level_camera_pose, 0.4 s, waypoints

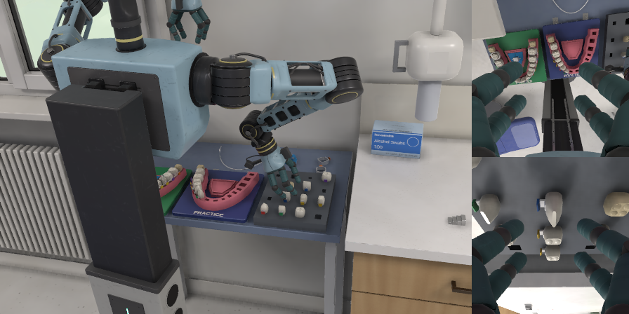R 94 833 1234, 42 90 -12, 27 0 96, 47, tips 18 -31 131, 19 32 131, -19 32 131, -19 -32 131. L -169 432 1471, 0 100 0, 92 0 -40, 50, tips 19 33 131, 19 -33 131, -19 -33 131, -19 33 131. Base. Camera 913, -4 50 86, 100 8 0
R524708559542590488527500596047t500500500i500500500m500500500r500500500 L458608618500600500592500460050t500500500i500500500m500500500r500500500 B500500500

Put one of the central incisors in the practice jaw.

R523715559542590488527500596034t500506500i500492500m500492500r500507500 Li500499500m500499500
